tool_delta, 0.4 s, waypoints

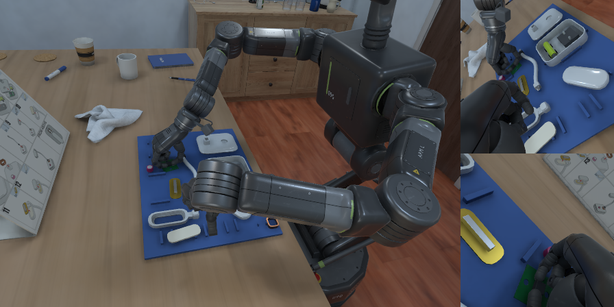R -139 618 700, -1 100 0, -88 -1 -48, 5, tips 17 31 107, 18 57 108, 6 44 74, -10 40 66, -22 39 59. L -3 516 430, 0 100 0, 24 0 -97, 35, tips 15 -12 110, 15 -81 112, 6 -44 74, -10 -40 66, -22 -39 59. Base. Camera 626, 5 62 78, 100 -8 0

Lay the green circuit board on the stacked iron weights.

R500500493501500501495t501510495i502491494m500500497r500500498l501500497 L500501500500500500501t500500501i500499500m500500499r500500500l500500500 B500500500
